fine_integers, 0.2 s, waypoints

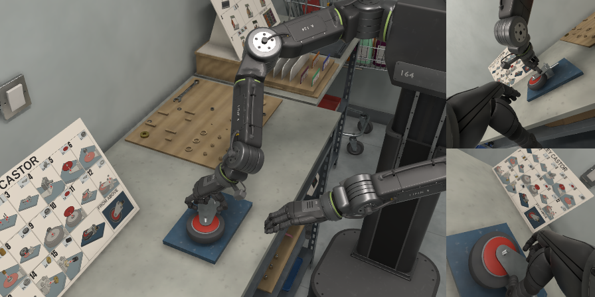R 592 -393 65, -6 -1 -100, 45 -89 -2, 32, tips 13 8 92, 13 69 92, 5 36 62, -8 34 55, -18 32 50. L 589 -168 116, 12 -27 -96, -41 87 -29, 81, tips 13 10 103, 18 -89 104, 3 -90 105, -11 -90 102, -24 -88 86. Base. Camera 1316 101 938, -68 -41 -61, -52 85 0
59208,-39306,6501,-30511,-7242,1000,3206,1308,830,9232,1277,6949,9246,509,3643,6196,-837,3399,5536,-1811,3245,4996,58904,-16770,11618,-6615,29744,-4452,8060,1265,1040,10328,1773,-8906,10425,334,-8955,10524,-1054,-9009,10211,-2366,-8788,8574,0,0,0

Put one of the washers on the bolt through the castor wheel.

57381,-41869,8811,-30339,-7857,912,1657,1407,1945,9063,1422,6027,9159,511,3626,6124,-846,3388,5451,-1809,3249,5046,58864,-16788,11639,-6619,29738,-4449,8060,1263,1036,10330,1774,-8905,10425,334,-8955,10525,-1055,-9011,10210,-2367,-8788,8574,1,-3,1
